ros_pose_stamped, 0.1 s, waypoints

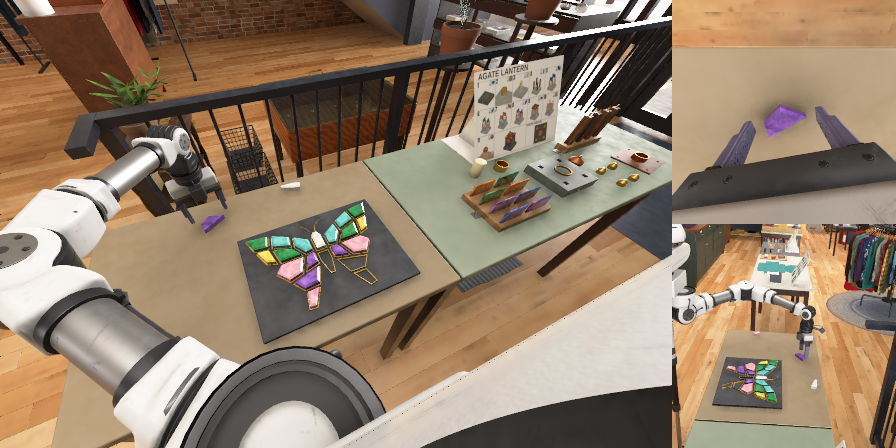R 844 105 42, 0 0 -100, 23 -97 0, 84. Base. Camera 241 -31 574, 59 -26 -76, -40 -92 0
pose: {position: {x: 0.8440, y: 0.1052, z: 0.0425}, orientation: {x: -0.993, y: -0.118, z: 0.000, w: 0.002}}
gripper: {position: 0.0843}
base: {forward: 0.0000, left: 0.0000, turn_left: 0.000}

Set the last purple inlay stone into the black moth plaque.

pose: {position: {x: 0.8384, y: 0.1048, z: 0.0212}, orientation: {x: -0.993, y: -0.118, z: 0.001, w: 0.002}}
base: {forward: 0.0000, left: -0.0005, turn_left: 0.000}
